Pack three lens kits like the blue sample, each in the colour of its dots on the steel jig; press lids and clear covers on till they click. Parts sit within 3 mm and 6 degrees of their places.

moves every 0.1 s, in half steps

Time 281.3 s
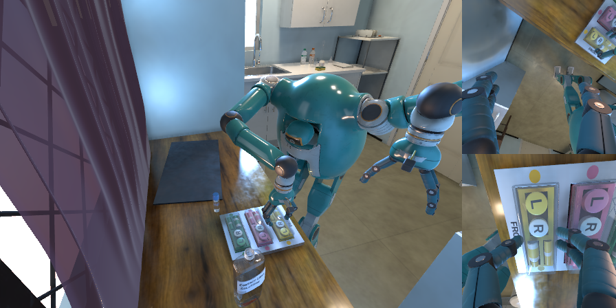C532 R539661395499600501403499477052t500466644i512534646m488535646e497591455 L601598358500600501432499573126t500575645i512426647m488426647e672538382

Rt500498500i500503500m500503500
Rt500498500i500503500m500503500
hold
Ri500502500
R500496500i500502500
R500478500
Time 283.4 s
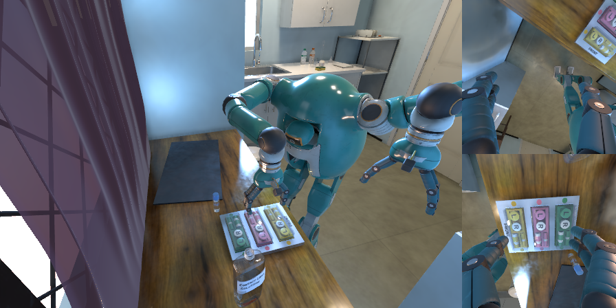C532 R524629381500600501403500477100t500441646i512558646m488558646e501573451 L601598358500600501432499573126t500575645i512426647m488426647e672538382

hold
R495510517t500509500i500491500m500491500
R491524535t500513500i500487500m500488500
R487550542i500487500m500488500
R488576540i500487500m500488500
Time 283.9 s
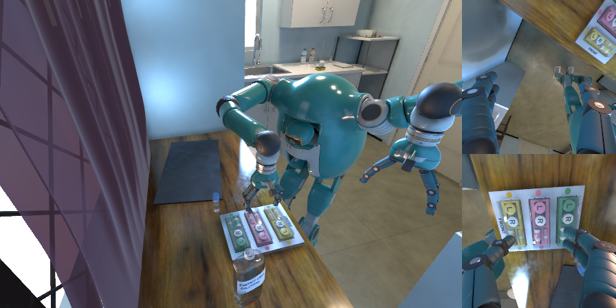C532 R522637388499600501403499477076t500453646i512545646m488546646e494576456 L601598358500600501432499573126t500575645i512426647m488426647e672538382

R492584527500498497500t500503500i500487500m500488500
R497574513t500504500i500488500m500488500
R499552504t500507500i500488500m500488500
R500530500t500509500i500488500m500488500
R500514500t500511500i500488500m500488500
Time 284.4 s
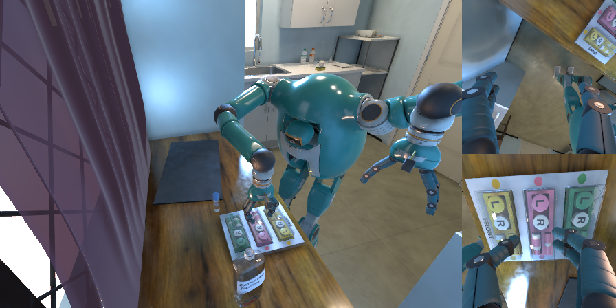C532 R521652391500600501403500476049t500461646i512527646m488528647e491585459 L601598358500600501432499573126t500575645i512426647m488426647e672538382

R500506500t500512500i500489500m500488500
Rt500512500i500495500m500495500
Rt500513500i500496500m500495500
Rt500504499i500497499m500496499
Rt500513495i500488496m500487496
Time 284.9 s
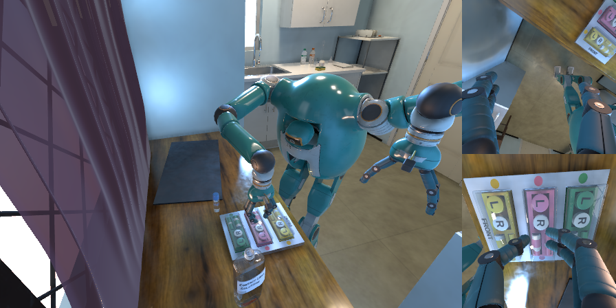C532 R521653391500600501403500476024t500477645i512518646m488518646e492586459 L601598358500600501432499573126t500575645i512426647m488426647e672538382

R500502500t500503499i500499500m500499500
R500514500t500513496i500493498m500493498
R501524501t500498502i500505502m500505502
R501522501t500502500i500498500m500499500
R500512500t500495503i500505502m500505502
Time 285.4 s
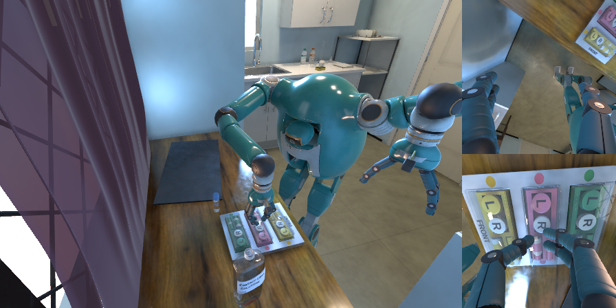C532 R521657391500600501403501476013t500484644i512514645m488514645e492588459 L601598358500600501432499573126t500575645i512426647m488426647e672538382

R501506499m500504501
R504504498i500505501
R504506498m500505501
R503506500i500504501
R503508500i500504502m500504502
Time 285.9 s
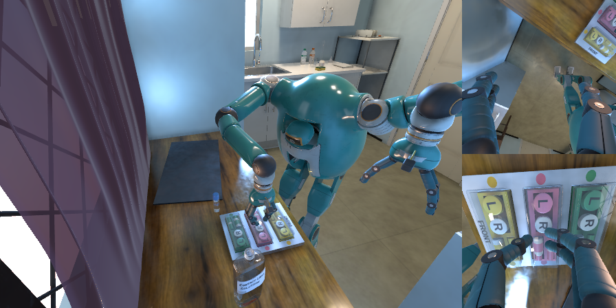C532 R522657391500600501403500477019t500481646i512517646m488517646e492588459 L601598358500600501432499573126t500575645i512426647m488426647e672538382

R501506499i500504502m500504502
R500492500
R499476499
R497476497i500501501m500501501
R500486500i500499500m500498500
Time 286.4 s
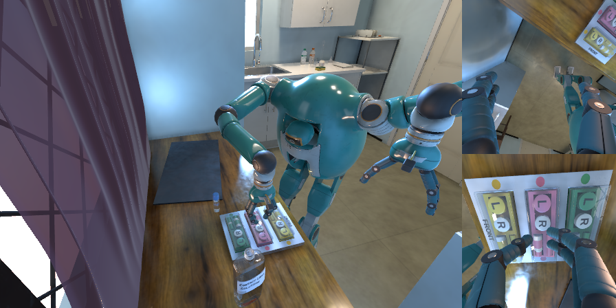C532 R522653391500600501403500476022t500481646i512520648m488520648e492586458 L601598358500600501432499573126t500575645i512426647m488426647e672538382

Ri500498499m500498499
Rm500498499
hold
hold
R491502498t500492500i500508500m500508500
R484506497t500483500i500516500m500516500
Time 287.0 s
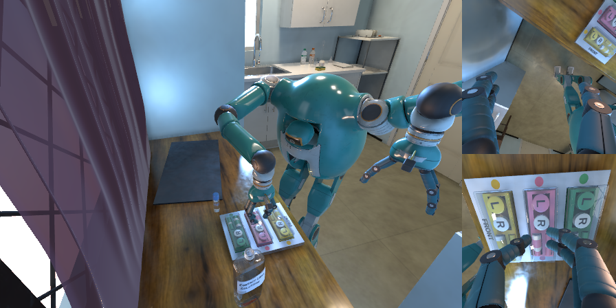C532 R521653390500600501403500476028t500477646i512522647m488522647e492586459 L601598358500600501432499573126t500575645i512426647m488426647e672538382

R487504499t500482500i500517500m500517500
hold
R500500500
hold
hold
Rm500501500
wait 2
